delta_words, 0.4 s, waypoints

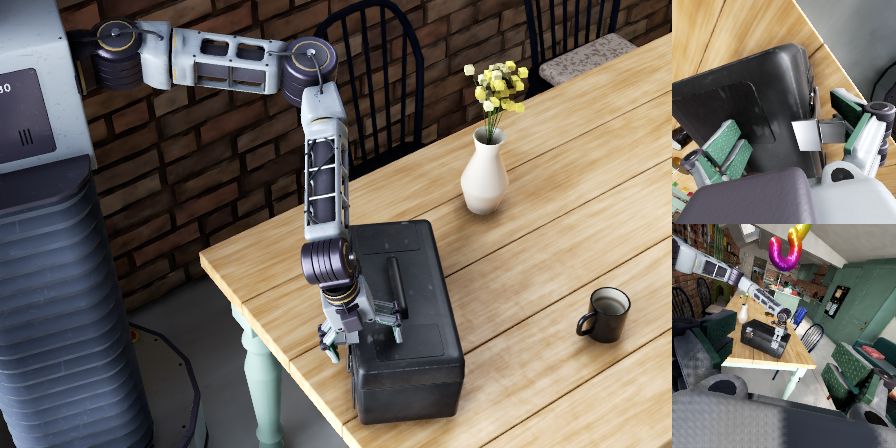R -595 1119 1049, 94 7 33, 34 -3 -94, 112. L 33 1469 1218, 30 96 2, -95 30 -11, 112. Camera 1621, -1 69 72, 100 2 0

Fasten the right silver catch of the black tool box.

R right 2 near 1 tipaway 0 L left 3 down 16 away 2 tipleft 8
